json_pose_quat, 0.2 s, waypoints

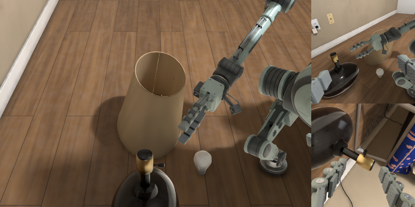R 522 -258 302, 94 13 -33, 29 23 93, 64. L 480 53 493, -3 -95 -32, -99 -1 11, 116. Camera 1136 229 976, -57 -56 -60, -70 71 1
{"right": {"position": [0.522, -0.258, 0.302], "rotation": [0.422, 0.475, 0.661, 0.399], "gripper": 0.064}, "left": {"position": [0.480, 0.053, 0.493], "rotation": [0.440, 0.599, -0.549, 0.382], "gripper": 0.116}}

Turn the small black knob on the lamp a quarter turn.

{"right": {"position": [0.553, -0.242, 0.287], "rotation": [0.454, 0.480, 0.645, 0.384]}}
